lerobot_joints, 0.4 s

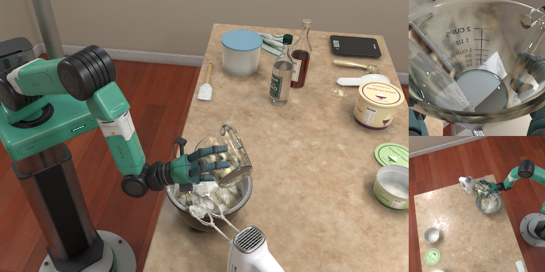R joints -17 56 108 -29 -97 39, 659 306 277, 63 69 35, 18 -57 81, 94, tips 18 -55 146, 18 55 147, -18 53 148, -18 -51 148. Torso joints 906. Camera 1159 -143 974, -59 44 -67, 59 80 0
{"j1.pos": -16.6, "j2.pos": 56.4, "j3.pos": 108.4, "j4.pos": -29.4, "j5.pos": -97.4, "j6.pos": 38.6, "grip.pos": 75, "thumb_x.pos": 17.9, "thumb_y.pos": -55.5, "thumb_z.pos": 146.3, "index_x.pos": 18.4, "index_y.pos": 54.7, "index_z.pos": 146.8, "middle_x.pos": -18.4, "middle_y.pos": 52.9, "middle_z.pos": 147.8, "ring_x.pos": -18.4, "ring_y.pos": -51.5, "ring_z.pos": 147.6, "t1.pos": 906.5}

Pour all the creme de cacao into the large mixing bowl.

{"j1.pos": -16.4, "j2.pos": 57.4, "j3.pos": 107.5, "j4.pos": -31.3, "j5.pos": -101.2, "j6.pos": 32.8, "grip.pos": 63, "thumb_x.pos": 18.1, "thumb_y.pos": -21.1, "thumb_z.pos": 143.7, "index_x.pos": 18.4, "index_y.pos": 5.5, "index_z.pos": 138.3, "middle_x.pos": -18.4, "middle_y.pos": 5.5, "middle_z.pos": 138.5, "ring_x.pos": -18.4, "ring_y.pos": -5.0, "ring_z.pos": 138.2, "t1.pos": 906.7}
